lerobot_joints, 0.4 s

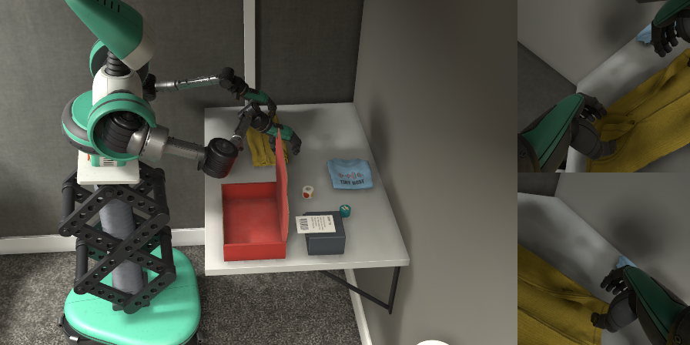R joints 72 7 -86 76 22 -74 80, 588 71 39, 14 -1 -99, 99 -5 14, 50, tips 15 14 125, 21 79 125, 4 79 125, -13 80 121, -28 82 109. L joints 16 41 -12 109 28 -63 20, 547 281 47, 14 -1 -99, -99 6 -14, 50, tips 15 -14 124, 21 -79 125, 4 -79 125, -13 -80 121, -28 -82 109. Torso joints 241. Base. Camera 142 -1758 1381, 15 78 -61, 98 -19 0
{"right_j1.pos": 72.4, "right_j2.pos": 7.5, "right_j3.pos": -85.5, "right_j4.pos": 76.0, "right_j5.pos": 21.5, "right_j6.pos": -73.8, "right_j7.pos": 80.1, "right_grip.pos": 52, "right_thumb_x.pos": 14.8, "right_thumb_y.pos": 14.2, "right_thumb_z.pos": 124.5, "right_index_x.pos": 21.0, "right_index_y.pos": 79.0, "right_index_z.pos": 125.3, "right_middle_x.pos": 4.4, "right_middle_y.pos": 79.2, "right_middle_z.pos": 125.0, "right_ring_x.pos": -12.9, "right_ring_y.pos": 80.2, "right_ring_z.pos": 121.5, "right_little_x.pos": -27.5, "right_little_y.pos": 81.6, "right_little_z.pos": 109.4, "left_j1.pos": 16.5, "left_j2.pos": 40.5, "left_j3.pos": -12.2, "left_j4.pos": 109.0, "left_j5.pos": 28.4, "left_j6.pos": -62.6, "left_j7.pos": 20.4, "left_grip.pos": 52, "left_thumb_x.pos": 14.8, "left_thumb_y.pos": -14.4, "left_thumb_z.pos": 124.5, "left_index_x.pos": 20.9, "left_index_y.pos": -79.0, "left_index_z.pos": 125.2, "left_middle_x.pos": 4.1, "left_middle_y.pos": -79.5, "left_middle_z.pos": 125.3, "left_ring_x.pos": -12.5, "left_ring_y.pos": -79.8, "left_ring_z.pos": 121.4, "left_little_x.pos": -27.7, "left_little_y.pos": -82.0, "left_little_z.pos": 108.9, "t1.pos": 241.4, "forward.pos": 0.0, "left.pos": 0.0, "turn_left.pos": 0.0}

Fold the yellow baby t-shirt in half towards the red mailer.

{"right_j1.pos": 73.5, "right_j2.pos": 5.0, "right_j3.pos": -81.9, "right_j4.pos": 69.6, "right_j5.pos": 30.4, "right_j6.pos": -74.0, "right_j7.pos": 72.3, "right_grip.pos": 52, "right_thumb_x.pos": 14.8, "right_thumb_y.pos": 14.4, "right_thumb_z.pos": 124.5, "right_index_x.pos": 20.9, "right_index_y.pos": 79.0, "right_index_z.pos": 125.2, "right_middle_x.pos": 4.6, "right_middle_y.pos": 79.3, "right_middle_z.pos": 124.9, "right_ring_x.pos": -12.9, "right_ring_y.pos": 80.2, "right_ring_z.pos": 121.4, "right_little_x.pos": -27.9, "right_little_y.pos": 81.8, "right_little_z.pos": 109.6, "left_j1.pos": 24.9, "left_j2.pos": 39.4, "left_j3.pos": -15.7, "left_j4.pos": 103.7, "left_j5.pos": 32.5, "left_j6.pos": -72.2, "left_j7.pos": 18.3, "left_grip.pos": 52, "left_thumb_x.pos": 14.7, "left_thumb_y.pos": -14.5, "left_thumb_z.pos": 124.5, "left_index_x.pos": 20.9, "left_index_y.pos": -79.0, "left_index_z.pos": 125.2, "left_middle_x.pos": 3.5, "left_middle_y.pos": -80.2, "left_middle_z.pos": 125.7, "left_ring_x.pos": -12.7, "left_ring_y.pos": -80.3, "left_ring_z.pos": 122.0, "left_little_x.pos": -27.0, "left_little_y.pos": -82.4, "left_little_z.pos": 108.8, "t1.pos": 241.4, "forward.pos": 0.1, "left.pos": -0.1, "turn_left.pos": 0.0}
